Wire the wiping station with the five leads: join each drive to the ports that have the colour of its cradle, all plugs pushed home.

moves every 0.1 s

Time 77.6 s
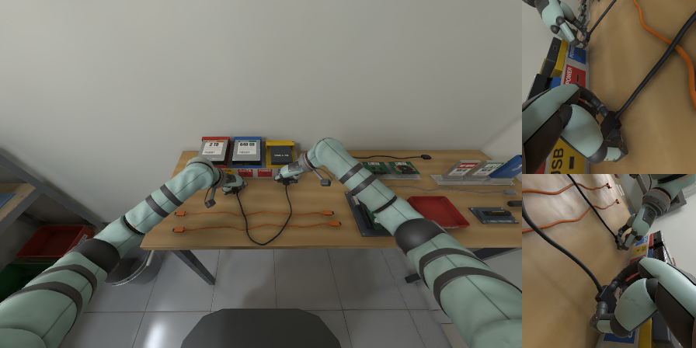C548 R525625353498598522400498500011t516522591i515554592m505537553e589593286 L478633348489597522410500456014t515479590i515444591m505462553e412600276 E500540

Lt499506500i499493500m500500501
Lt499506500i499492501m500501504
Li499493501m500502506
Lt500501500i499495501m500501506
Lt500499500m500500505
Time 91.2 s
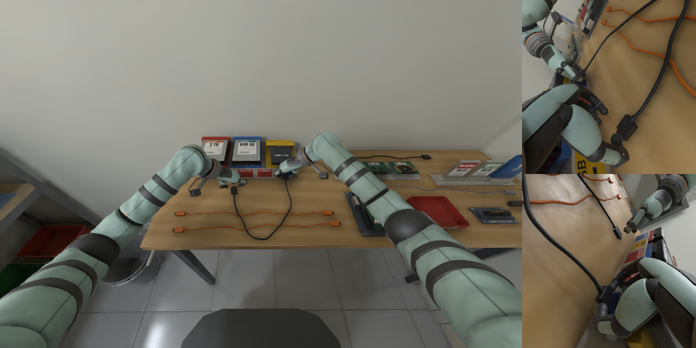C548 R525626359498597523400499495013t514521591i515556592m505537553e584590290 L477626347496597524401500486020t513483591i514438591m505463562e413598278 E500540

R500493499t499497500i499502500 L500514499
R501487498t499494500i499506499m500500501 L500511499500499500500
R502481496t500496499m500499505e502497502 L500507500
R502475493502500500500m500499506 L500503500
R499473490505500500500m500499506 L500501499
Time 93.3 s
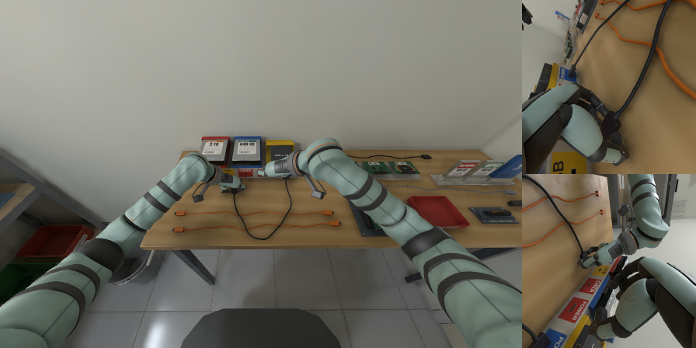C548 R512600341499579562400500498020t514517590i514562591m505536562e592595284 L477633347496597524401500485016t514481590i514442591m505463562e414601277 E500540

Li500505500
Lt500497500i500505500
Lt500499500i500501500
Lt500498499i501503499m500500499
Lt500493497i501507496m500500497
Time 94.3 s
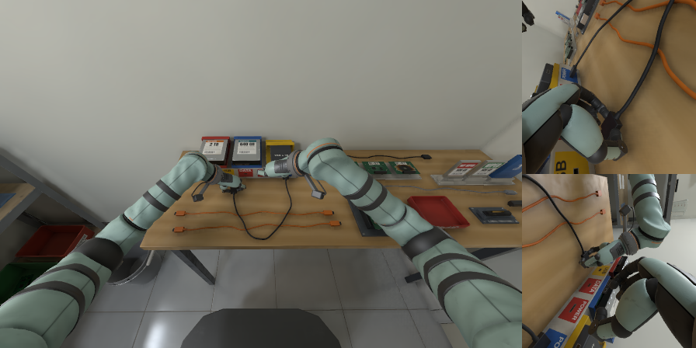C548 R512600341499579562400500498020t514517590i514562591m505536562e592595284 L477631347496597524401500485011t515478591i515446592m505463557e414600277 E500540

L502477500
R500499499 L503469500499502500500
R499500499 L505464502499504500500m500500498e503483516
R495502499 L507467506498506500500e509482518
R492503499 L509474510497507500500
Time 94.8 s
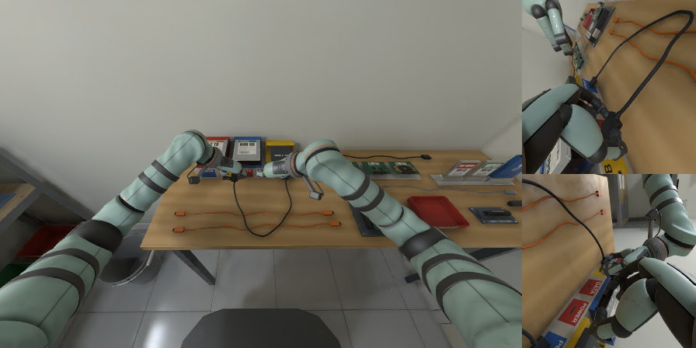C548 R510601341499579561400500498020t514517590i514562591m505536562e591595284 L479615349498598522400499493011t515478591i515446592m505463554e414593284 E500540

R492503499 L508485510498506500500m500499499
R494503499e492506500 L506493507499505500500
R496501499 L504496503
hold
R500498498
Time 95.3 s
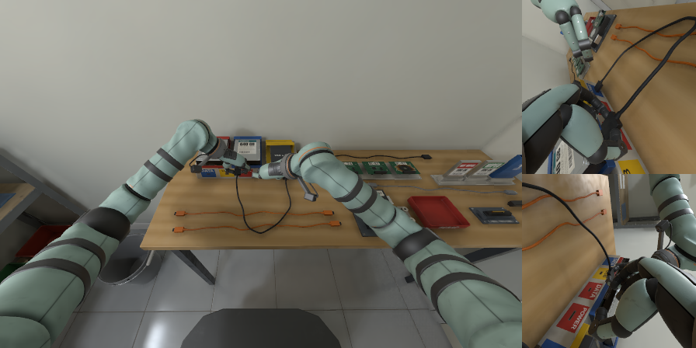C548 R508603341499579562400500498020t514517590i514562591m505536562e588597283 L482612352499598520400499499011t515478591i515446592m505462553e418588289 E500540

L499498499
R499499499t500503500i500497500
R494499499501500500500t501505500i501495500 L500499501
R487500499503500500500 L500500502
R475501500506500500500i500495500 L500500503502501500500
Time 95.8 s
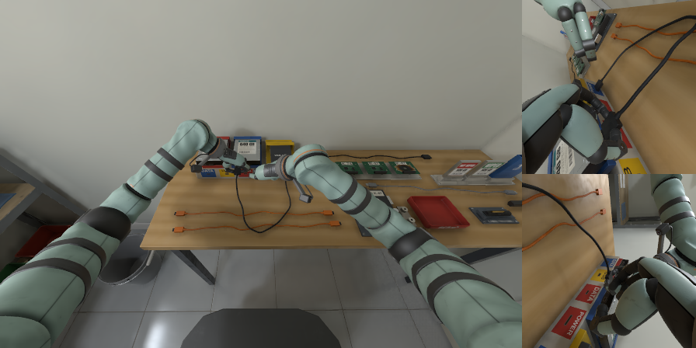C548 R503603341499577564400500498014t514521590i514558591m505536562e586598284 L482613353499598521400499499011t515478591i515446592m505462553e418588289 E500540

R465502500508500500500t500502500i500495500 L500500504
R461503500509500500500t500502500 L499500505502500500500
R462505502508500500500t500502500 L500500505503500500500
R470508506506499500500t500503500 L501500503
R478510510504499500500t500501499i500497499 L501499502
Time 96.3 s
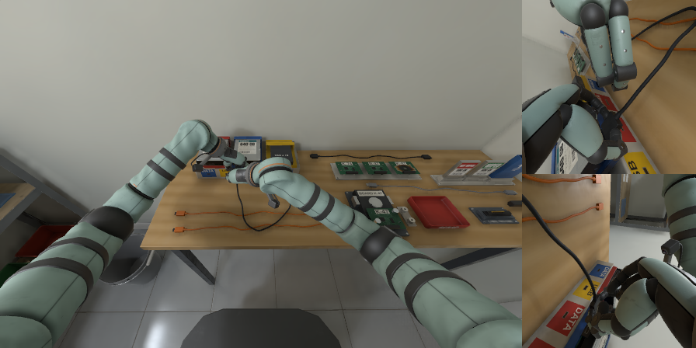C548 R486606343499568573400501498008t514524590i515553591m505536562e571601285 L482614356499597524400499499011t515478591i515446592m505462553e420588289 E500540

R487511512502500501500t500501500i500499500
R494511513t500501499i500498499
R498509511t500501500i500501500
R501507509 L500499499
R501504506t500500501i500501501
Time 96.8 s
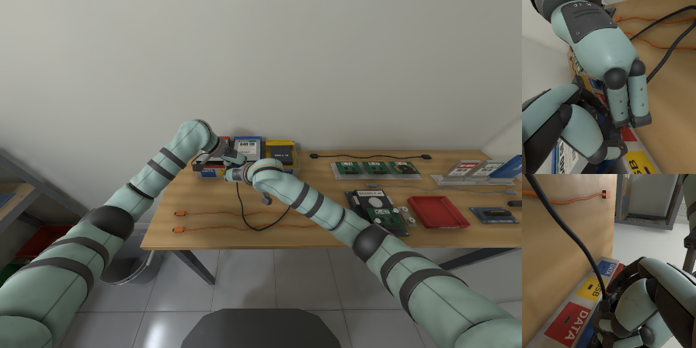C548 R482613351499567574400500498007t514526590i515553591m505536562e567601286 L482614356499597524400499499011t515478591i515446592m505462553e420588289 E500540

R501502503
hold
hold
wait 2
Rt500503500i500497500 L501498499501502500500
R500498500501500500500t500502499i500498499 L501497499t499490496
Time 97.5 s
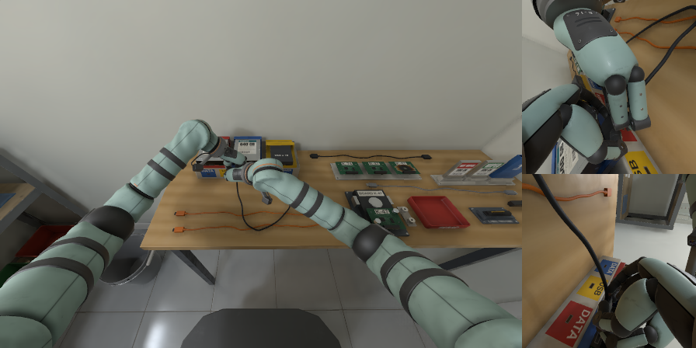C548 R482613351499567574400500498006t514526591i515553592m505536562e567600286 L482614356500597525400499501011t515478591i515446592m505462553e420588290 E500540

R500498501t501505498i501495498m500500499 L501497500
R500498501t500503500i500497500m500500501 L501498501
R500498501t500502499i500497499m500501500 L501498501
R501499501t500499501i500500501m500500501 L500498501
R501499502t500500499i500498500 L500498501
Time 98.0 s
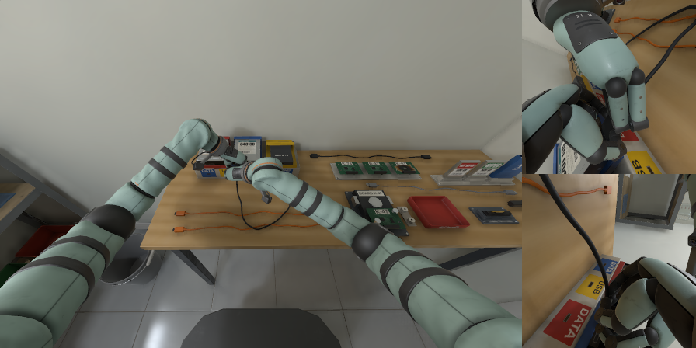C548 R482613353499566575400500498000t515530590i515549591m505537562e566600287 L482613357500597525400499501011t514478591i514446592m505462553e421588290 E500540

R501498503t501504498i501494498m500500498 L500498502
R500499503t500501500i500499500m500501500
R501500504t500500502i500502501m500500501 L500499501
R501499506t499498502i499503502 L500499501
R501499507i499502501
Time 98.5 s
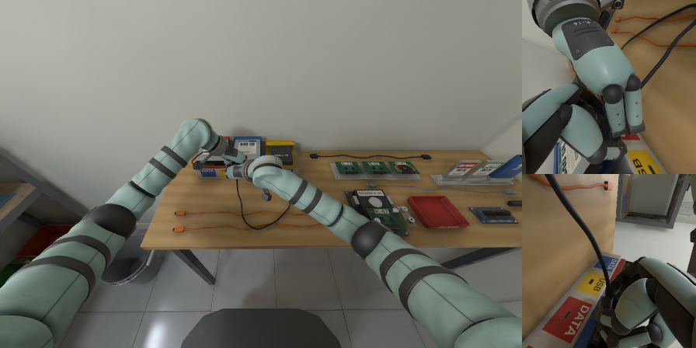C548 R482613355498567575400500498000t516531590i516548591m505536562e566599288 L482613358500597525400499501011t514478591i514446592m505462553e421588291 E500540

R502499508 L501499502
R502500510i499502501 L501499503
R502500511 L500499504
R502501511t497498503i499503502 L500500504
R504502510t497498502i499502502 L501501504
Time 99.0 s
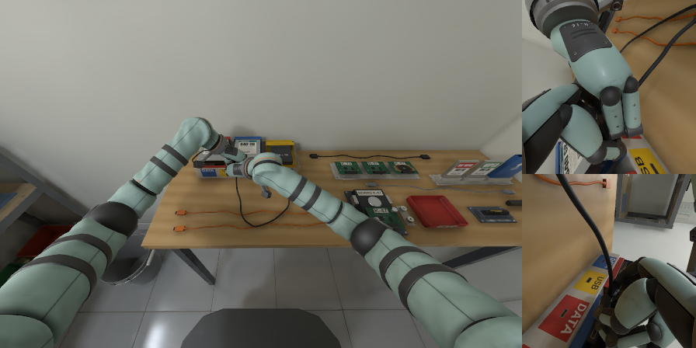C548 R481612357498566575400500497000t517531589i516548590m505536563e565598290 L482613360500597525400499501011t514478591i515446592m505462553e422587293 E500540

R505503511t498501501i500499501m500500499 L503501504
R505502512t499504499i501496499m500500497
Rt499506498i501494498 L502500503
R502500509m500500497 L500499501
R501500509i500496500m500500497 L499499501
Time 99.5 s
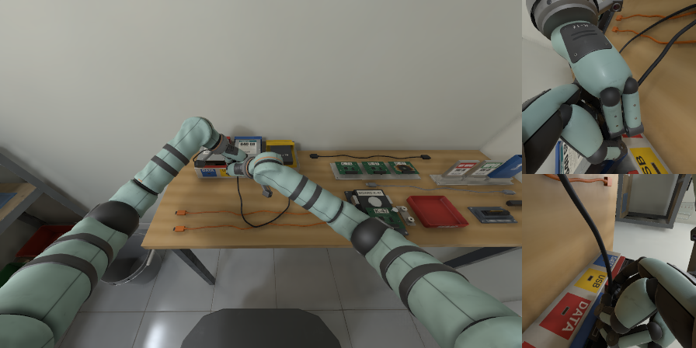C548 R482613358498566575400500497000t517533588i516546588m505536560e566598290 L482613361500597525400499501011t515478591i515446592m505462553e423587293 E500540

R502501509 L500500501
R503501508m500500497 L501501501
R502501504 L501500501
R502500500 L500500500
R501499498m500500498e497504497 L500499499
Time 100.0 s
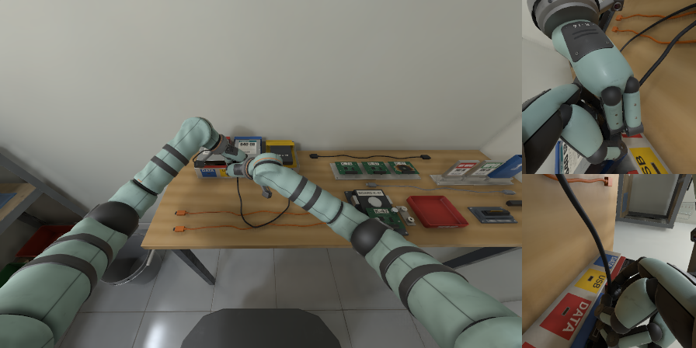C548 R482613357498566575400500498000t517533588i516546589m505536556e566598290 L482613360500597525400499501011t515478591i515446592m505462553e423587292 E500540

R500499497t499504499m500500498 L500499498
R500498497t499503499i500497500
Rt499499501i500501501m500501499
Ri500501501m500501502
R500498498m500500504
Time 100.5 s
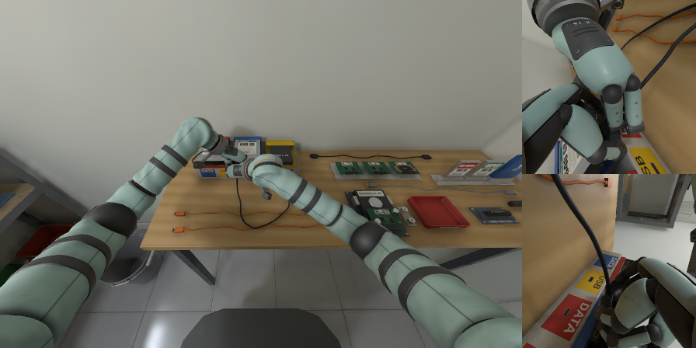C548 R482613355499566575400500498000t516532590i516548591m505537555e565599287 L482613359500597525400499501011t514478591i515446592m505462553e422587291 E500540

Rm500499505
Rt499500500m500500504
Rm500500503
L501499498
hold
Rm500500501 L501499498500501500500
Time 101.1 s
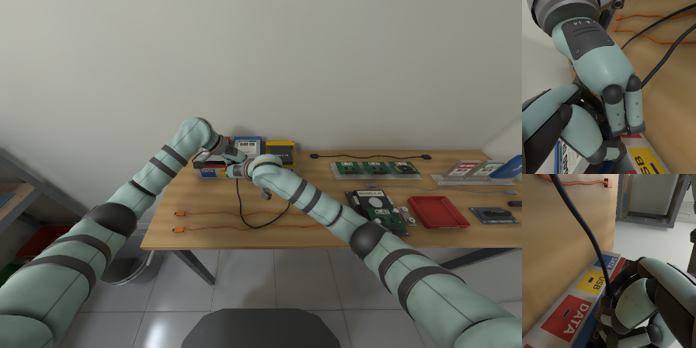C548 R482613355499567575400500498000t515531590i516548591m505536560e565599287 L482613359500597525400499501011t514478591i515446592m505462553e422587291 E500540

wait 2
Rt499500500
Rt499497500i499502500m500500501
Rt499495500i499504500
Rt500495500i499505500m500500501
Rt500496500
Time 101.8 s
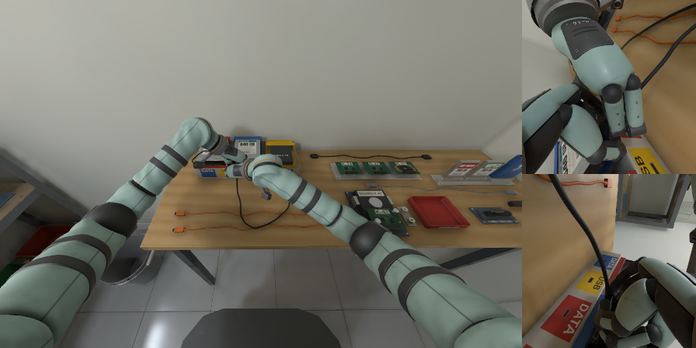C548 R482613355499567575400500498005t515527590i515552591m505536562e565599287 L482613359500597525400499502011t514478591i515446592m505462553e422587291 E500540

hold
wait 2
R501498498
R501498497
R501498496
R501496493
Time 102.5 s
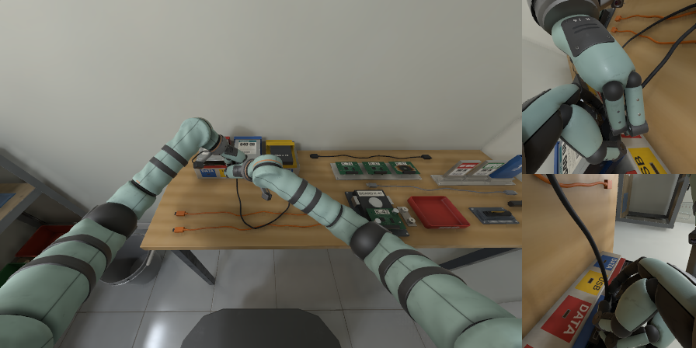C548 R482613355499566575400500498007t515525590i515553592m505536562e566600287 L482614359500597525400499502011t514478591i515446592m505462553e422587291 E500540

R502492489
R503488486
R508484483
R516481482499500500500
R525482483497500500500
